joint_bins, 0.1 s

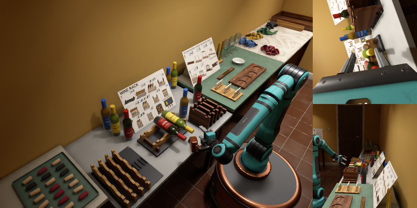R joints -85 -3 128 -65 96 38, 295 403 133, 87 -40 -28, -26 11 -96, 56. Base. Camera -188 1205 1085, 57 -52 -64, -67 -75 1

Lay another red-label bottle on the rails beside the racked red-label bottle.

142 126 118 144 133 128 130 128 128 128
